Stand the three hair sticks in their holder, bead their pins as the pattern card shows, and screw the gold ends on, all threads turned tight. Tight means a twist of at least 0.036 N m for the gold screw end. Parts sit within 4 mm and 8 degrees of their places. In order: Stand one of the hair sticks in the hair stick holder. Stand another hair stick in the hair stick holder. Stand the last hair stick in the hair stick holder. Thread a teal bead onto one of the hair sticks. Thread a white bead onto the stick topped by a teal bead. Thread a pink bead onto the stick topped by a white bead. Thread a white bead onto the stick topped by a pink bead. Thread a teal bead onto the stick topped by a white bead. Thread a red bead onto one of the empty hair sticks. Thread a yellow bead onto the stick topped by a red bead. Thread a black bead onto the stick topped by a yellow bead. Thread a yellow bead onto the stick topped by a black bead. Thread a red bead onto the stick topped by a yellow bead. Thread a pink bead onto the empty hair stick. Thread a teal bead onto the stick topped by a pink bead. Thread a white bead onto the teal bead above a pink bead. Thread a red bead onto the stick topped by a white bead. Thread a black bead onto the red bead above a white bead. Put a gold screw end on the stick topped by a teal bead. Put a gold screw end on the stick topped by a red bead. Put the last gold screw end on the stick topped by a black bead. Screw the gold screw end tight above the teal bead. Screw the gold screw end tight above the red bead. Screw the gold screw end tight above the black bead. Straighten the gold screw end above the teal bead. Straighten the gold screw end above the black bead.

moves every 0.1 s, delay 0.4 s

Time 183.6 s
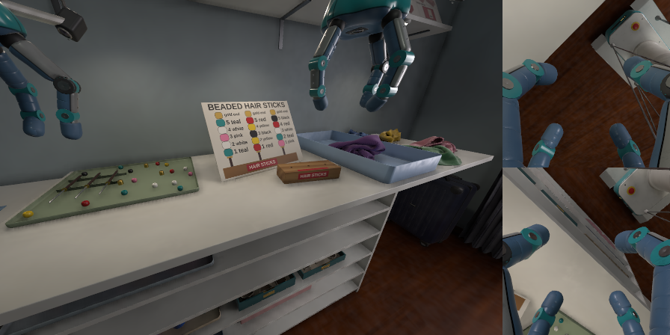C524 R533502311501600500409500458069t500455623i537500624m500537624r463500624e604459316 L443509290500600499591500542069t500545624i537500624m500463624r463500624e386464246 E475523

R501497499t500510499i498500499m500498499r502500499 L500497499t500487499i494500499m500506499r506500499
R501492499t500508497i485500494m500485494r515500494e500498501 L500491499t500496499i493500498m500507498r507500498e500495500
R500484499t500503500i498500500m500498500r502500500e499494502 L500484499t500489495i479500490m500521490r521500490e500488499
R500478498t500505498i492500497m500492497r508500497e498489502 L501478499t500496500i499500500m500501500r501500500e501483499
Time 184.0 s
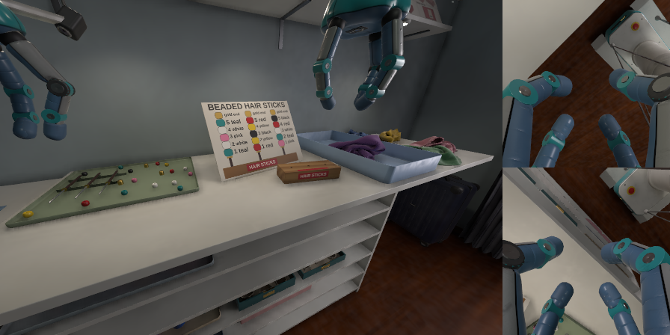C524 R533502311501600500409500458043t500468623i525500624m500525624r475500624e604459316 L443508290500600499591500542041t500532624i523500624m500477624r477500624e386464246 E475523

R501473498t500514494i483500491m500483491r517500491e498486501 L501474499t500498501e501481500
R501475499t500501500i499500500m500499500r501500500e498485501 L501474499t500501503e501480500
R501477499t500505498i493500497m500493497r507500497e499484501 L500477499t500495498i494500497m500506497r506500497e501480499
R500480499t500493504i513500506m500513506r487500506e499484501 L500480499t500485492i478500487m500522487r522500487e500481499
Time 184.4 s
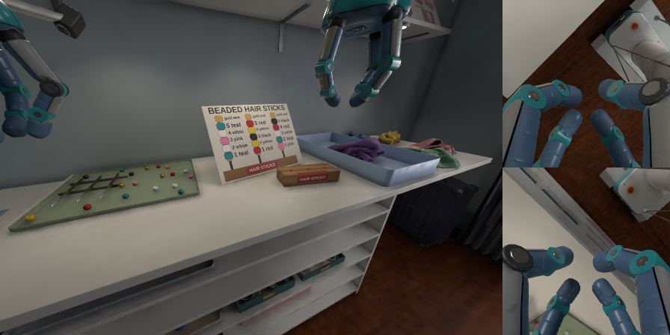C524 R533501311500600500409500458027t500477622i517500622m500517622r483500622e604461317 L443508290500600499591500542017t500520621i510500619m500490619r490500619e386465246 E475523

R500479499e499483501 L500479499t500500501i503500501m500497501r497500501e500481500
R500477500t500495503i511500504r489500504e499482500 L501477499t500505503e500479500
R501478500e499483500 L501478499e501480500
R501481499e499485500 L500481499e500483500
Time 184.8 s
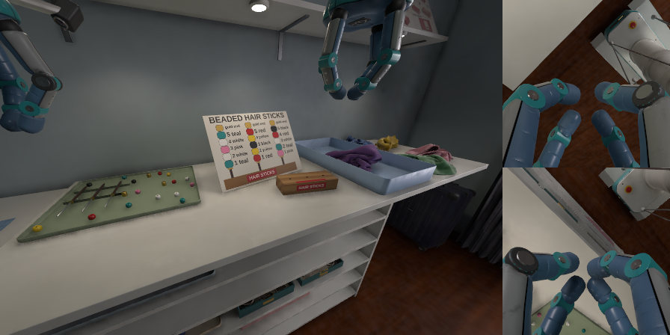C524 R533500311500600500409500458013t500484620i510500618m500510619r490500618e603464317 L443506290500600499591500542016t500517622i513500621m500487621r487500621e387465246 E475523

R500480499e499484501 L500480500m500498501e500483500
R500479499e499484501 L500479500e500481500
R500483499e499485501 L501483499e500482500
R501490499e500491500 L501490499
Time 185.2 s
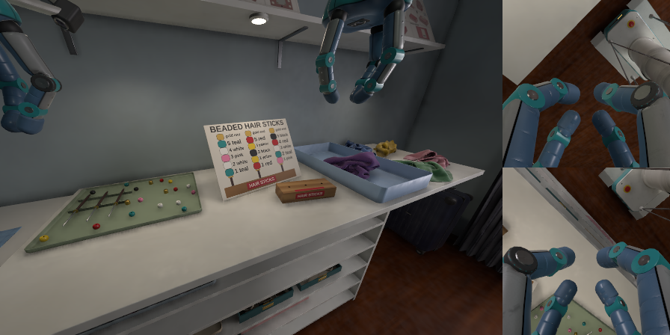C524 R533500311500600500409500458029t500478623i521500623m500521623r479500623e603465317 L443507290500600499591500542022t500518623i517500622m500483622r483500622e387465245 E475523

Re501499500 L500496499
hold
hold
hold
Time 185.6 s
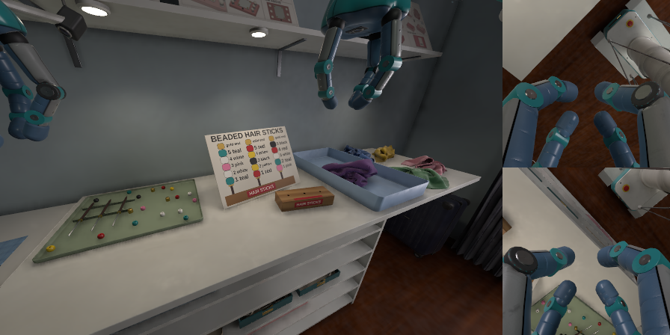C524 R533502311500600500409500458029t500478623i521500623m500521623r479500623e603468318 L443509290500600499591500542024t500519623i519500623m500481623r481500623e387467245 E475523

hold
R499499500
R498501502501499501500
R496504504502498501500
R495507506503498502500
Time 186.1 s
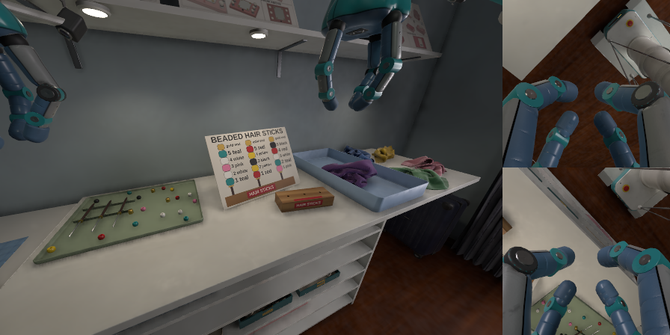C524 R533502311500600500409500458029t500478623i521500623m500521623r479500623e603467318 L443509290500600499591500542024t500519623i519500623m500481623r481500623e387466245 E475523

R492510509503497503500
R490512512504496503500
R489515514506495504500
R488518516507493504500
